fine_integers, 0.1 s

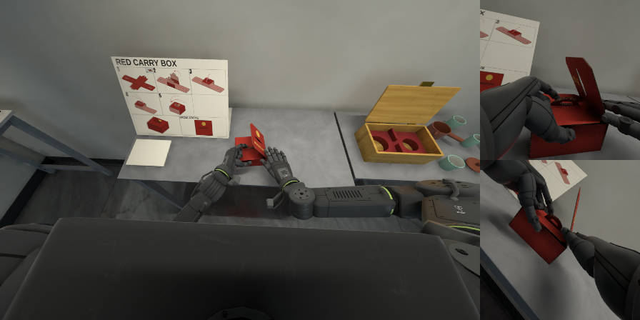R 373 -108 807, 36 10 -93, 89 25 38, 25, tips 47 87 63, 22 121 81, 4 129 86, -15 121 82, -33 103 71. L 425 -14 840, 41 -75 -52, -91 -28 -32, 34, tips 10 -9 104, 13 -74 106, 5 -36 56, -9 -35 50, -19 -34 45. Base. Camera 116 2 1377, 47 2 -88, 4 -100 0
37289,-10780,80734,17377,22917,4515,2546,4695,8715,6261,2247,12139,8051,368,12904,8565,-1451,12137,8193,-3343,10330,7138,42543,-1394,83992,18544,-16465,13159,3382,962,-879,10448,1308,-7410,10584,543,-3632,5620,-856,-3488,4986,-1866,-3365,4512,0,0,0

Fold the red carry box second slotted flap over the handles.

37314,-10773,80703,17370,22931,4485,2507,4655,8727,6270,2272,12009,8219,362,12915,8552,-1481,12071,8234,-3327,10327,7136,42562,-1404,83951,18540,-16413,13172,5464,1262,621,10448,1308,-9010,10384,543,-3632,6120,-856,-3388,5486,-1766,-3165,4812,-14,-1,2
